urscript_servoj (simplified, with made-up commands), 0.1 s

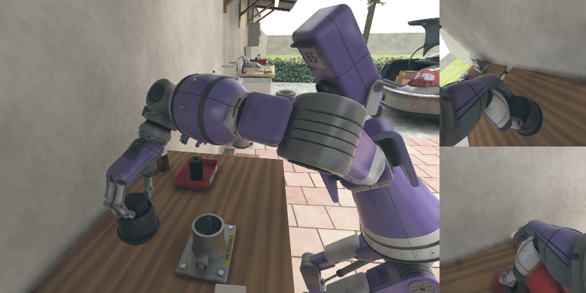R joints 122 42 -96 92 -120 32 -78, 674 -54 1030, 20 75 -63, 97 -26 0, 76, tips 15 1 124, 21 92 125, 4 92 125, -12 92 121. L joints -1 126 34 90 84 -89 91, 523 456 1125, 0 0 -100, -32 -95 0, 42, tips 15 -19 124, 21 -75 125, 4 -76 126, -13 -70 122. Torso joints 390. Base. Camera 211 748 1428, 34 -84 -42, -93 -37 -1
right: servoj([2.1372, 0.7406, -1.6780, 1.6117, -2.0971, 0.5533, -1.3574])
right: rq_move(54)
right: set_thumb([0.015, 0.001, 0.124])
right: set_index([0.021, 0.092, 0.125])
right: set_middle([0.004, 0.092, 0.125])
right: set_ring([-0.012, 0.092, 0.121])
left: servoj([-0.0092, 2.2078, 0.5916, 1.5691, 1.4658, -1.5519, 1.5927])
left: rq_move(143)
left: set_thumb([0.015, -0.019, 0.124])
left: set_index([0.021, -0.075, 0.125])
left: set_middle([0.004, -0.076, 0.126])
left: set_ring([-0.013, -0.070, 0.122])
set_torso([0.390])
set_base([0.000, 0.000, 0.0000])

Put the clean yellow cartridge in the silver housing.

right: servoj([2.0882, 0.6720, -1.6244, 1.5624, -2.3213, 0.6813, -1.1165])
right: set_index([0.021, 0.091, 0.125])
left: servoj([-0.0077, 2.2073, 0.5917, 1.5692, 1.4658, -1.5527, 1.5919])
left: rq_move(183)
left: set_thumb([0.017, -0.041, 0.118])
left: set_index([0.020, -0.060, 0.122])
left: set_middle([0.005, -0.068, 0.124])
